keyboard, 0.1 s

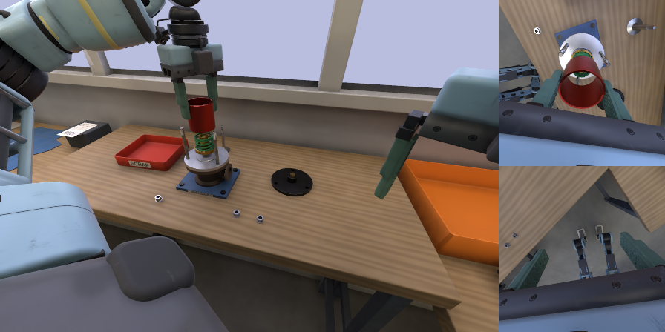R 196 150 128, 0 100 0, 70 0 -71, 110. L -108 153 429, -1 100 0, 72 0 70, 59. Camera 357, 0 58 81, 100 0 0

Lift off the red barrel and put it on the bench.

L> d8 r14 s5 x10
